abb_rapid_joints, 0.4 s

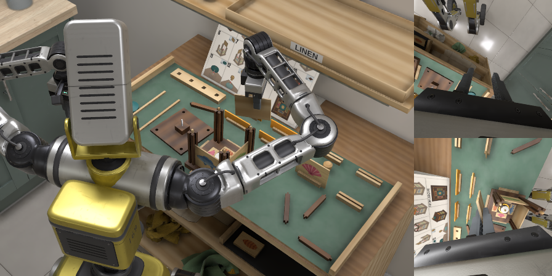R joints 106 52 -86 98 -82 106 137, 451 -266 223, 4 -6 -100, -100 2 -4, 3. L joints 117 66 -88 135 117 -100 67, 278 223 211, 0 0 -100, 10 100 0, 42. Torso joints 362. Base. Camera -637 -422 1235, 66 19 -73, 27 -96 0
T_ROB_R: MoveAbsJ [106.2,52.2,-86.0,97.6,-81.8,105.9,137.3], vmax, fine, tool0;
T_ROB_R: g_MoveTo 3.2;
T_ROB_L: MoveAbsJ [117.2,65.6,-88.3,135.2,117.1,-100.3,66.7], vmax, fine, tool0;
T_ROB_L: g_MoveTo 41.6;
Set_torso [361.5];
Set_base [0.0,0.0,0.0];

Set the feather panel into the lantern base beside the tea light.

T_ROB_R: MoveAbsJ [115.4,50.7,-93.3,100.7,-70.3,99.8,165.3], vmax, fine, tool0;
T_ROB_R: g_MoveTo 0.2;
T_ROB_L: MoveAbsJ [117.2,65.6,-88.3,135.1,117.2,-100.4,66.7], vmax, fine, tool0;
Set_torso [360.3];
Set_base [0.0,-0.1,0.0];
